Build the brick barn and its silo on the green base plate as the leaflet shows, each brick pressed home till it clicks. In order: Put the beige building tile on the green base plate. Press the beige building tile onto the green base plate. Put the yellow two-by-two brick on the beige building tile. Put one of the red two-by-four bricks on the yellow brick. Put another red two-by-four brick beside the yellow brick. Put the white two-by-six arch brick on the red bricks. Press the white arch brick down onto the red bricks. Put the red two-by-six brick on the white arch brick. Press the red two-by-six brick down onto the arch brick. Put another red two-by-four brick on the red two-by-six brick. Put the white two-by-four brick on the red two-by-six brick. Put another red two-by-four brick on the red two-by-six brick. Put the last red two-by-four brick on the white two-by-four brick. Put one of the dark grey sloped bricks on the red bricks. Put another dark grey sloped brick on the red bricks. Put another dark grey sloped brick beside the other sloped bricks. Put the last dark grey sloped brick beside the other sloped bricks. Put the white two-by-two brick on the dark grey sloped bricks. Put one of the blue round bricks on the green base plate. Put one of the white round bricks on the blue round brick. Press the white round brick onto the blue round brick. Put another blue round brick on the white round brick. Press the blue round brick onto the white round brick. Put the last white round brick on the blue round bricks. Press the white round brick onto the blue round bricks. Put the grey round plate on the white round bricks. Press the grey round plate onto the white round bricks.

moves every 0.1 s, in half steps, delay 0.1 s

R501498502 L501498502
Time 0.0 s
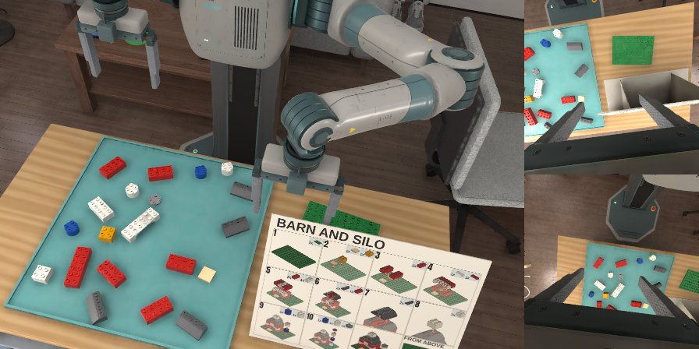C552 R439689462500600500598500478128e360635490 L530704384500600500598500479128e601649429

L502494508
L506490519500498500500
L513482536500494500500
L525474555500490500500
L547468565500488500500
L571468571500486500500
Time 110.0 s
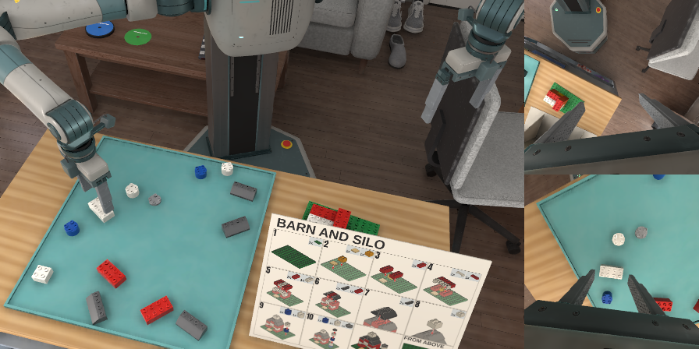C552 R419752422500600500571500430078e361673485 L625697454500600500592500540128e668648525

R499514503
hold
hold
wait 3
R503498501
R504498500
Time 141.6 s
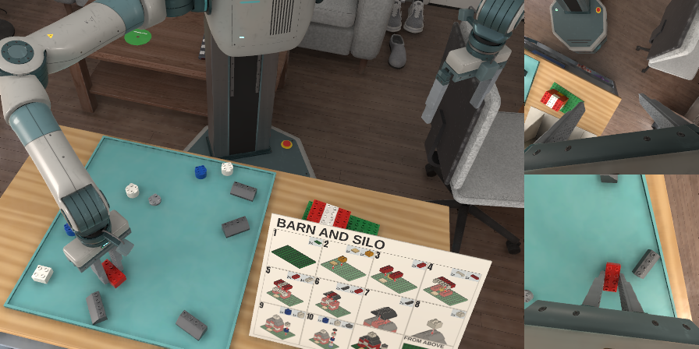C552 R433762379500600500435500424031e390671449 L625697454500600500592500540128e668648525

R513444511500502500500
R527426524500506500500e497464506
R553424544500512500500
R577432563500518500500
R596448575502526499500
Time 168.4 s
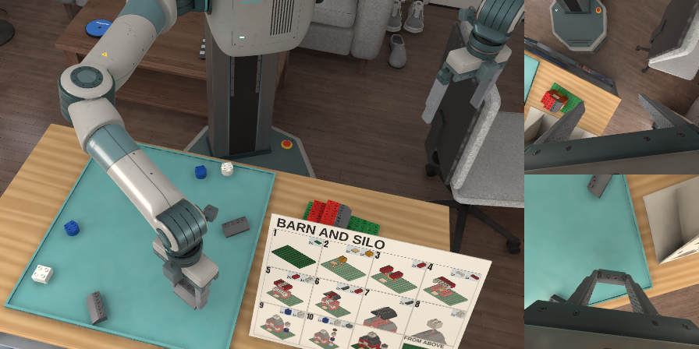C552 R480747364500600499575499434063e426669431 L625697454500600500592500540128e668648525

R506470640504546498500e427472533
R518474641504546498500e441474530
R526476639504548498500
R542478635504548498500
R558478628504548500500
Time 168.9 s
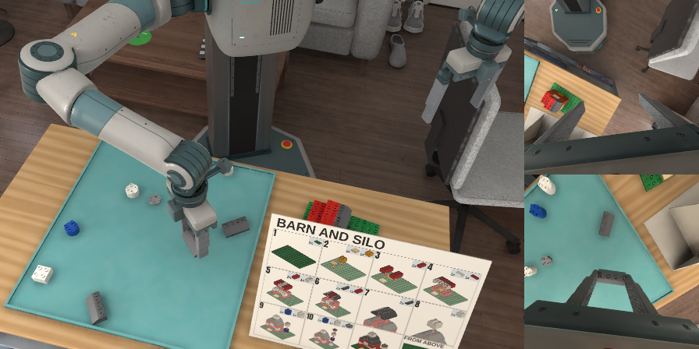C552 R481741392500600498551498414063e409662438 L625697454500600500592500540128e668648525

R577478615503546501500
R592478602503546501500
R608478585502546499500e577476469
R619478567502548499500e597474465
R627476549501546497500e613472465
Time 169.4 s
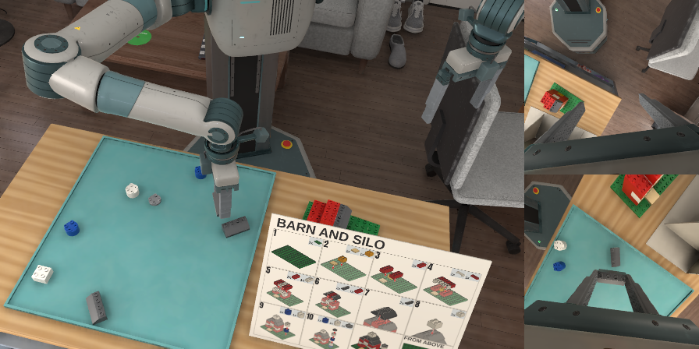C552 R497737415499600499519499402063e415658436 L625697454500600500592500540128e668648525

R633476535501546497500
R636478519499546498500
R636480508500546500500
R635486497500542500500
R636492490499538498500
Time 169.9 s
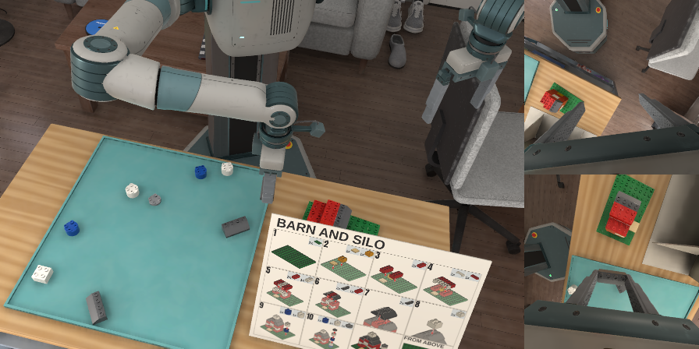C552 R524732422499600500485500401063e441653430 L625697454500600500592500540128e668648525

R627506486499530498500e630506495
R614520483498522496500
R581536485
R549546489
R519542494
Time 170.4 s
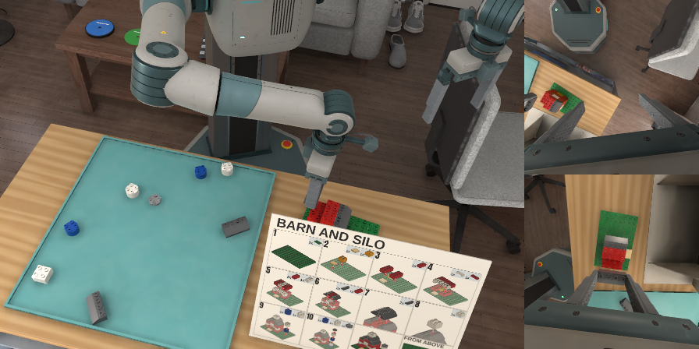C552 R550734419499600501465500406063e466654429 L625697454500600500592500540128e668648525

R505530497
R500516500
hold
hold
hold
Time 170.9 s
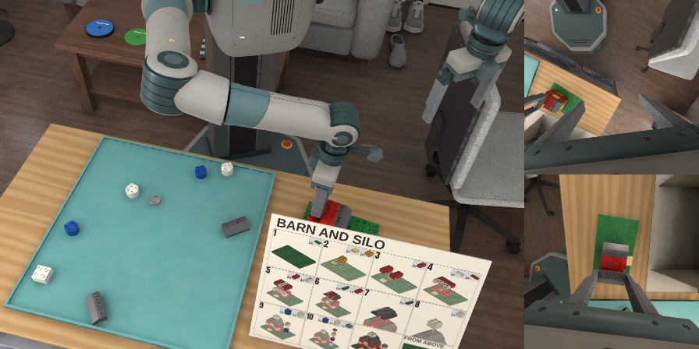C552 R553741418500600500465500407063e469658428 L625697454500600500592500540128e668648525

hold
hold
hold
R496498500
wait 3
R496502502
R496508502
R496518502
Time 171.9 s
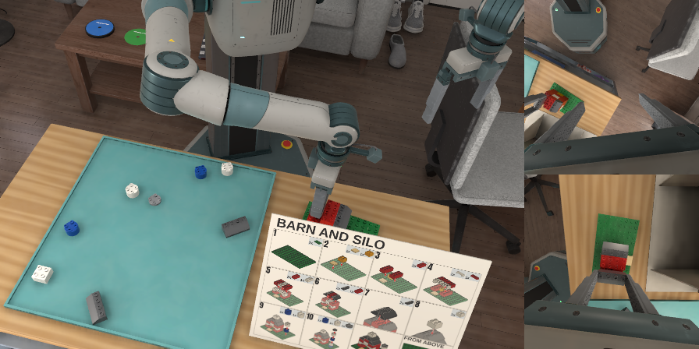C552 R553741418500600500465500406063e469658428 L625697454500600500592500540128e668648525

R498528501
R498528501
R498526501
R498520501
R498514501
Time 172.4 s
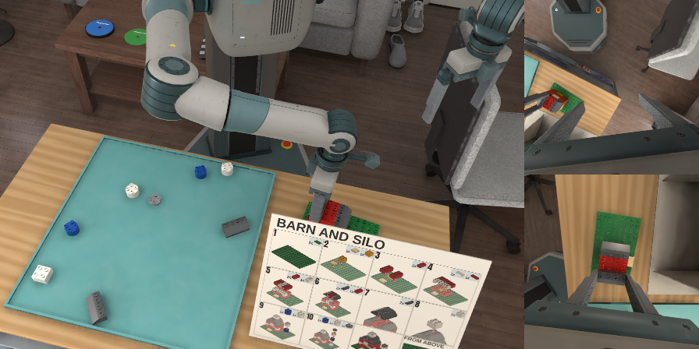C552 R553746418500600500465500406063e469661428 L625697454500600500592500540128e668648525

R498508501
R498502501498502501500
hold
hold
hold
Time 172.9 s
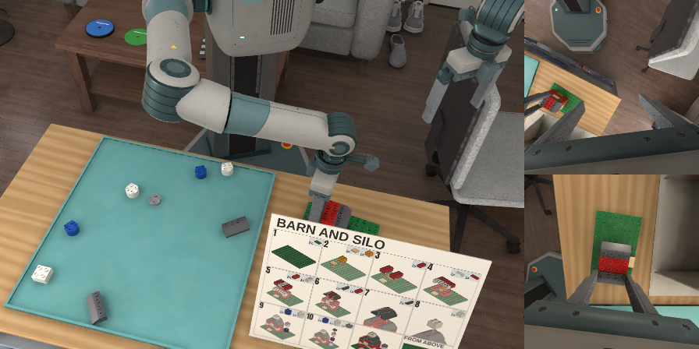C552 R553748418500600500464500407063e470662428 L625697454500600500592500540128e668648525

R496510502
R496516502
R496522502
R496528502
hold
hold
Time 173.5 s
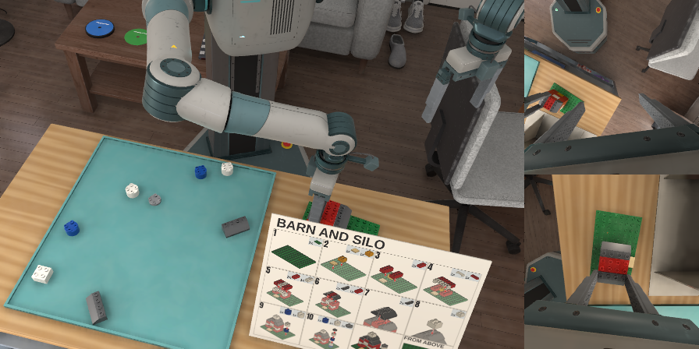C552 R553748418500600499464499407063e470663428 L625697455500600500592500540128e668648525

R496512502
R496500502
R496496502
R496494502
hold
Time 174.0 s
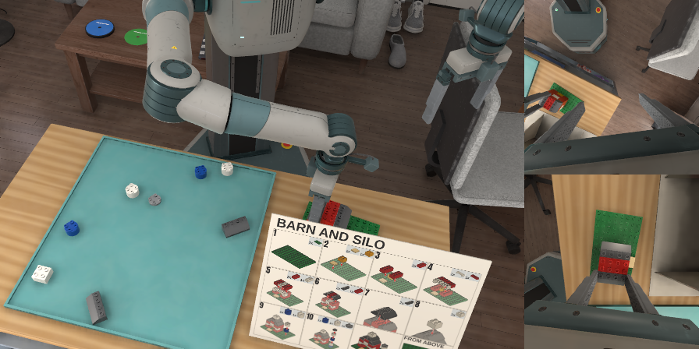C552 R553749418500600499464499407063e470663428 L625697454500600500592500540128e668648525

hold
hold
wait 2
R498498501
R498500501
hold
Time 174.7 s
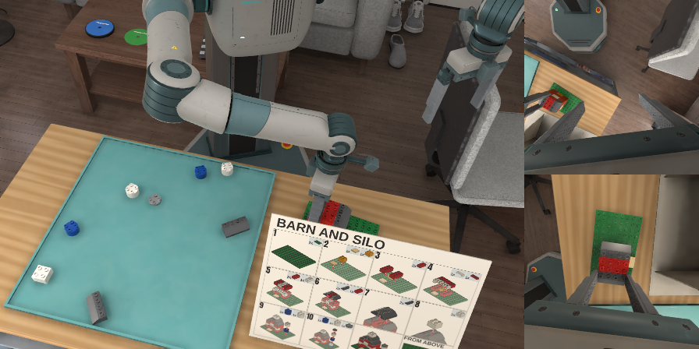C552 R553748418500600499464499407063e470662428 L625697454500600500592500540128e668648525

R498500501499500498510
hold
hold
hold
hold
hold
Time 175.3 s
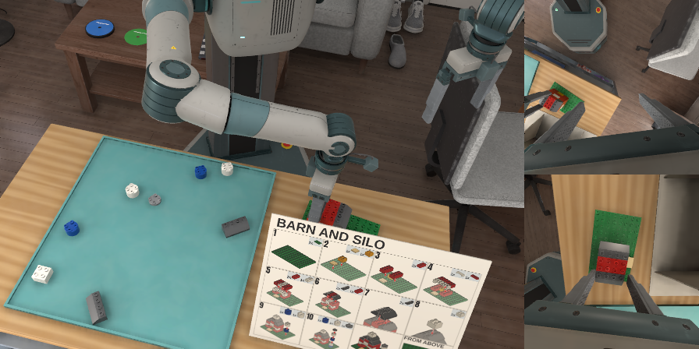C552 R553749418500600499464499407073e469663428 L625697454500600500592500540128e668648525

R498486501
R496470502
R489442506500498500500
R474424512
R442424523500494500500e441450505
R408438532500492500500e412454505
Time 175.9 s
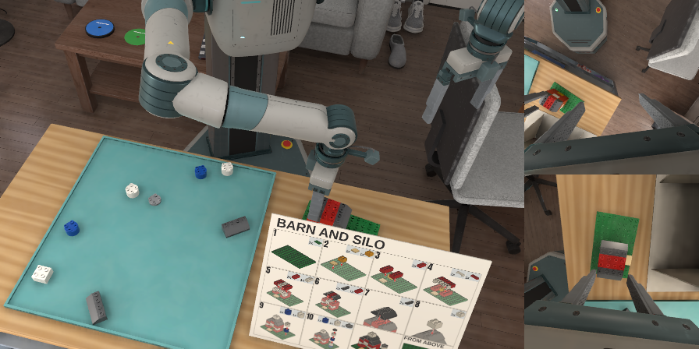C552 R551741419500600499464499407073e467658428 L625697454500600500592500540128e668648525

R380462534500486500500
R369480531503482501500
R363494520503478501500
R362502509503478501500
R359506497501476502500
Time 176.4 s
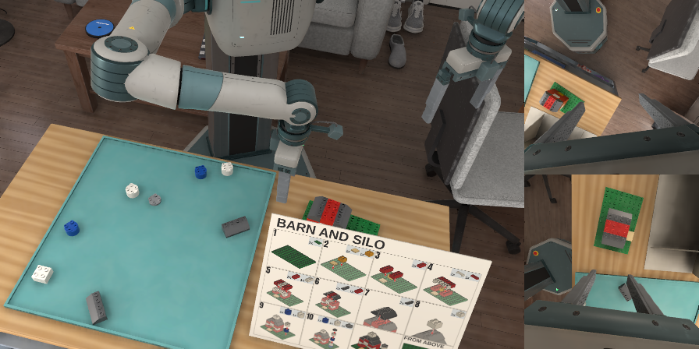C552 R529733424501600499474499403073e444652429 L625697454500600500592500540128e668648525

R360508485501476502500e373516531
R362510473501476502500e380514536
R365510462501476502500
R369508453501476502500
R373508446501476502500
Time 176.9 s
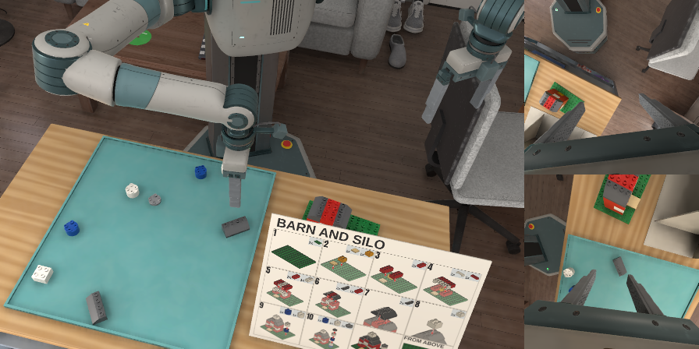C552 R501735420501600499491499400073e417655436 L625697454500600500592500540128e668648525

R375508438501476502500
R380510431500476500500
R385510426500476500500e440516535
R386510421498474501500
R390508416499474503500
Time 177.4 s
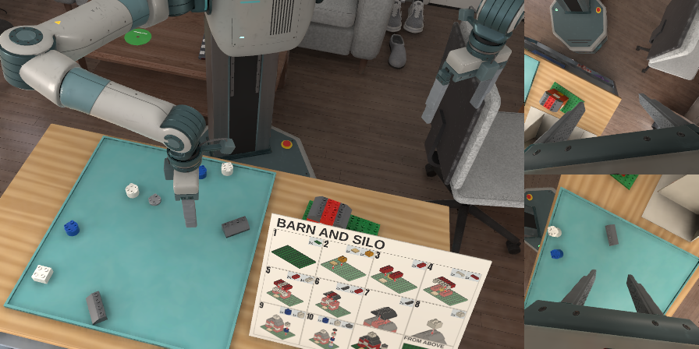C552 R475737406501600500509500400073e399660444 L625697454500600500592500540128e668648525

R393508413499476503500
R397508411499476503500
R401508406498476501500
R402510403498476501500
R405512401498476501500e519510485
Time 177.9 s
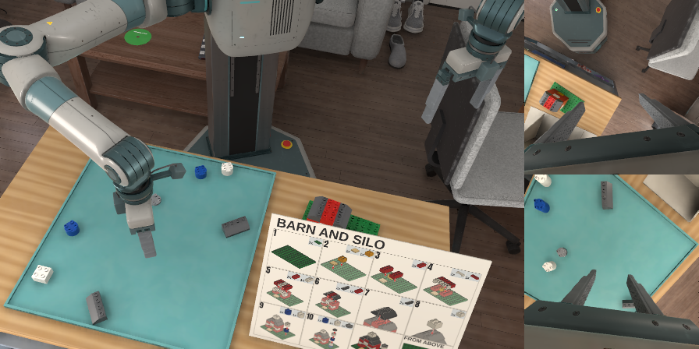C552 R453739387500600501527500404073e393664448 L625697454500600500592500540128e668648525

R409518399498478501500
R413524399498482501500
R424538407496486502500
R435548419
R456554444
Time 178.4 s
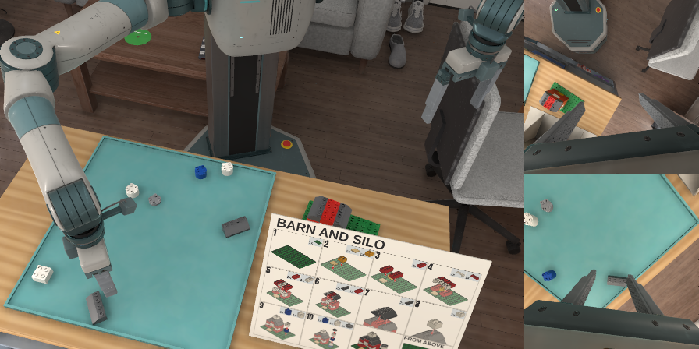C552 R435744366501600501540501409073e399667443 L625697454500600500592500540128e668648525

R476552468496498502500
R491542487
R500528496
R502514499
hold
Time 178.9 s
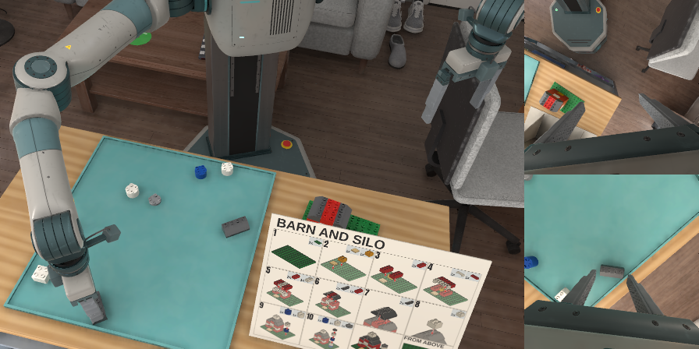C552 R429754358500600500542500409073e404673440 L625697454500600500592500540128e668648525

R501500502
hold
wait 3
R503498501
hold
R504498503
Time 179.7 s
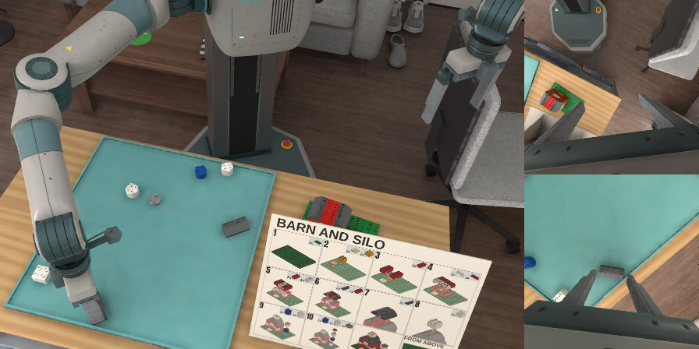C552 R429755358500600500542500409073e404674440 L625697454500600500592500540128e668648525

hold
hold
hold
R499510503
R499524503
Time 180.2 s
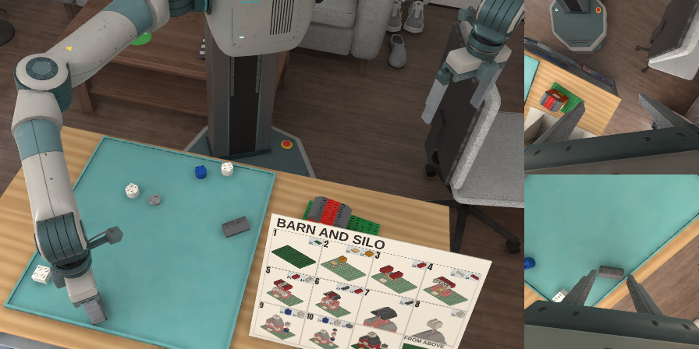C552 R429755358500600500542500409073e404674440 L625697454500600500592500540128e668648525

R499534503
R499536503
R500530504
R499520503500500500500
hold
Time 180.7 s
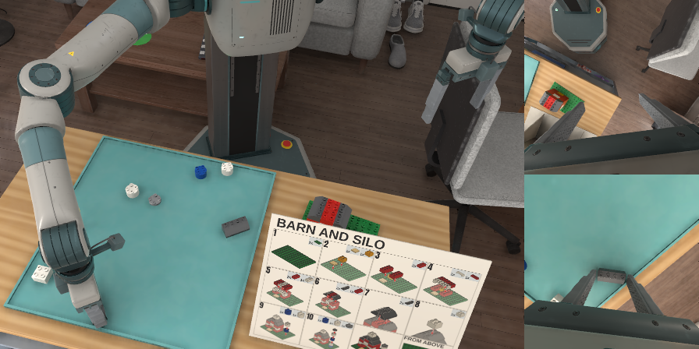C552 R429762358500600500542500409073e405677439 L625697454500600500592500540128e668648525

hold
hold
R500498504500500500460
R500498504500500500460
R499498503500500500460
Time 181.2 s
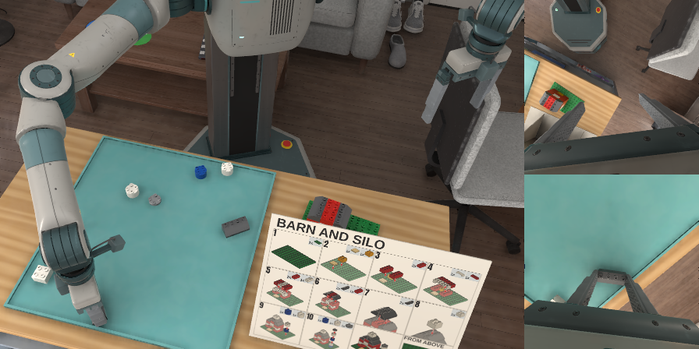C552 R429763359500600500542500409062e405678439 L625697454500600500592500540128e668648525

R501498502500500500490
R501498502500500500490
R501498502500500500490
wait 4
R499484503
R501470506
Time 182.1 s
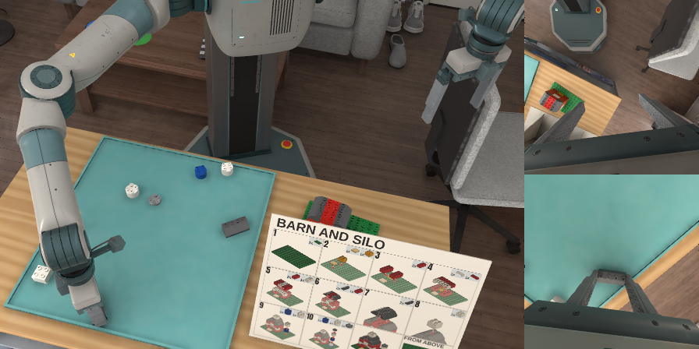C552 R429763358500600500542500409063e405678439 L625697454500600500592500540128e668648525

R510444515500502500500
R523426530500504500500
R546420555500506500500
R564428579500510500500e462456526
R579444594502516499500e466460525
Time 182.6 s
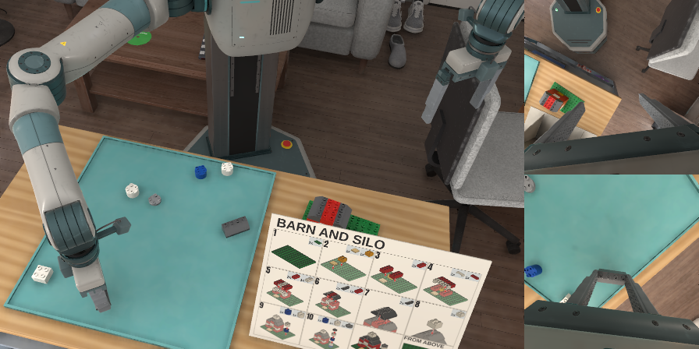C552 R434751364500600499540499408063e401672442 L625697454500600500592500540128e668648525

R587458601502520499500
R594468601504522498500
R597474602502524499500
R600478600502524499500
R602480599502524499500
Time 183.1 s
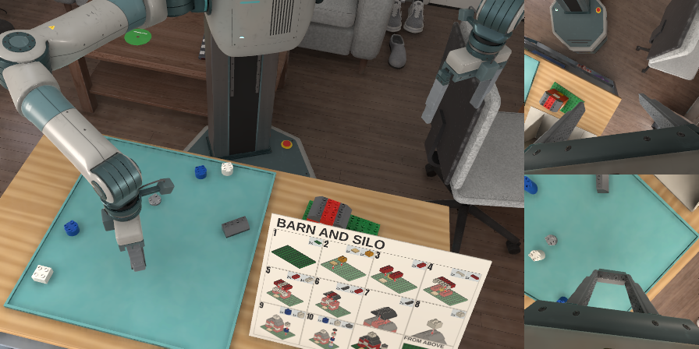C552 R452743384500600499526499404063e394665447 L625697454500600500592500540128e668648525

R606480597504524498500e525484484
R608480594502524499500e534478479
R611480590502524499500e546476472
R613482586502524499500e553480469
R617480580502526499500e568478463
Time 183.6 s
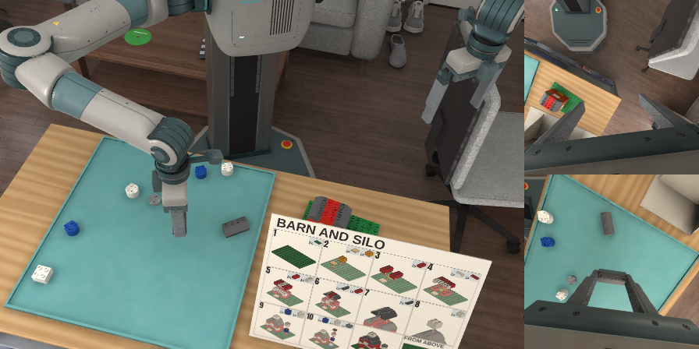C552 R474739403499600499509499400063e398661444 L625697454500600500592500540128e668648525

R618480574502526499500e576478461
R622480568502524499500e589478458
R625482562501524497500e596480459
R629480553499524498500e608478459
R632480546499524498500e620478462
